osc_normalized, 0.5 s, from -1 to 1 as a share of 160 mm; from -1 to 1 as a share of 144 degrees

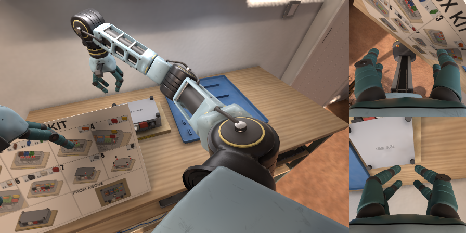R 573 -383 195, 7 -7 -100, 74 67 1, 26, tips 19 -21 131, 19 21 131, -19 21 131, -19 -21 131. L 409 -52 265, 0 0 -100, 0 -100 0, 112, tips 19 66 131, 19 -66 131, -19 -66 131, -19 66 131. Base. Head -59 45. Camera 97 -71 543, 36 -61 -71, -86 -51 0

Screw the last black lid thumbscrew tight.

[-0.161, 0.036, -0.029, 0.000, 0.000, 0.000, 0.54, 0.000, 0.000, 0.000, 0.000, 0.000, 0.000, 0.000, 0.000, 0.000, 0.000, 0.000, 0.000, 0.000, 0.000, 0.000, 0.000, 0.000, 0.000, -1.00, 0.000, 0.000, 0.000, 0.000, 0.000, 0.000, 0.000, 0.000, 0.000, 0.000, 0.000, 0.000, 0.000, 0.000, 0.000, 0.000, 0.000]
